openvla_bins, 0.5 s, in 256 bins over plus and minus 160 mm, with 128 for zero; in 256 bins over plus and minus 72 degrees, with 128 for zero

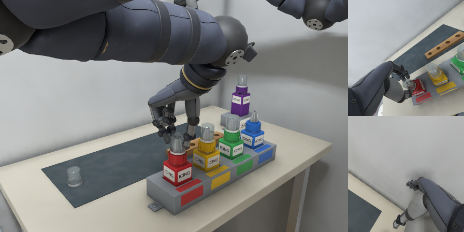R 35 -270 920, 0 94 34, -70 -25 67, 96, tips 15 -12 123, 21 106 124, 4 106 125, -13 107 122, -28 104 102. L 7 44 586, -1 94 34, 70 25 -67, 27, tips 15 -25 124, 24 -67 125, 6 -67 125, -10 -43 56, -22 -42 51. Camera 374, 0 -94 -34

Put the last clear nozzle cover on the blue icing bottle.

128 128 128 128 128 128 255 128 128 128 128 128 128 128 128 128 128 128 128 128 128 128 107 92 120 128 128 128 110 128 132 128 128 124 128 128 123 128 128 130 134 128 130 132
